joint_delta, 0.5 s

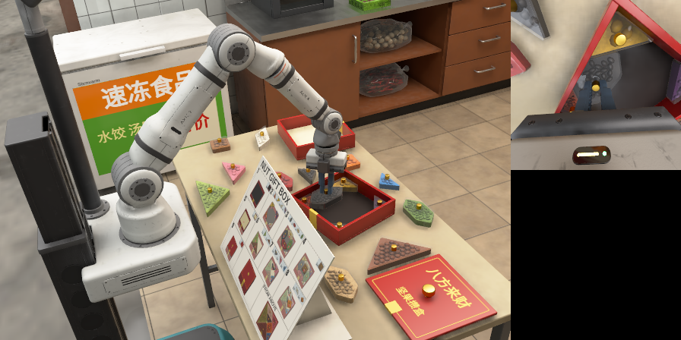R joints -4 41 102 -7 42 -41, 589 17 50, -7 -8 -99, 77 -64 0, 13. Torso joints 494. Base. Camera 42 -1162 983, 23 81 -55, 94 -33 -9

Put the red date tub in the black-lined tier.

R497470502504528494513 B500500500
